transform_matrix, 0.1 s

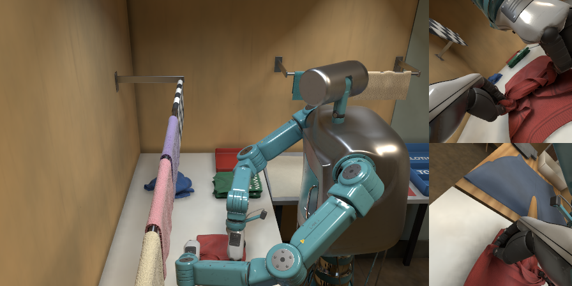R 386 144 46, -8 -34 -94, 24 91 -35, 0, tips 16 43 123, 21 56 125, 4 54 124. L 534 142 48, 1 -44 -90, -3 90 -44, 0, tips 10 -45 121, 22 -52 125, 4 -57 125. Base. Camera 478 1131 986, -1 -89 -45, -100 1 0
right matrix: -0.968 0.237 -0.079 0.386 0.250 0.908 -0.336 0.144 -0.007 -0.345 -0.938 0.046; gripper: 0.000; thumb: 0.016 0.043 0.123; index: 0.021 0.056 0.125; middle: 0.004 0.054 0.124
left matrix: -0.999 -0.028 0.014 0.534 -0.032 0.899 -0.437 0.142 0.000 -0.437 -0.899 0.048; gripper: 0.000; thumb: 0.010 -0.045 0.121; index: 0.022 -0.052 0.125; middle: 0.004 -0.057 0.125
base: 0.000 0.000 0.000

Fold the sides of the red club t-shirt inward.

right matrix: -0.968 0.238 -0.080 0.387 0.251 0.908 -0.334 0.156 -0.007 -0.343 -0.939 0.046; thumb: 0.017 0.052 0.119; index: 0.020 0.048 0.122; middle: 0.004 0.052 0.123
left matrix: -0.999 -0.029 0.013 0.535 -0.032 0.899 -0.437 0.153 0.001 -0.437 -0.900 0.048; thumb: 0.019 -0.071 0.108; index: 0.019 -0.033 0.115; middle: 0.004 -0.045 0.119
